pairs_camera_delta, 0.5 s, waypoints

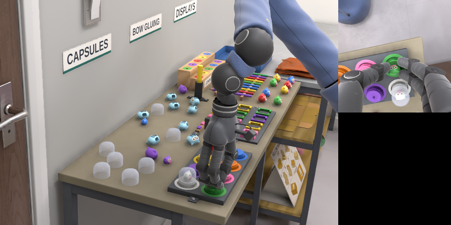R 123 166 1261, -5 93 37, -61 26 -74, 15, tips 0 -20 176, 15 14 177, -15 20 178. Base. Camera 1452, 5 -93 -37

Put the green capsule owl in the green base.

position x=-1 y=+1 z=+1 rotation rx=-0.1 ry=-0.2 rz=+0.0 grip=+1 thumb thumb_x=+0 thumb_y=-2 thumb_z=+0 index index_x=+0 index_y=+2 index_z=+0 middle middle_x=+0 middle_y=+2 middle_z=+0 | base forward=+0 left=+0 turn_left=+0.0
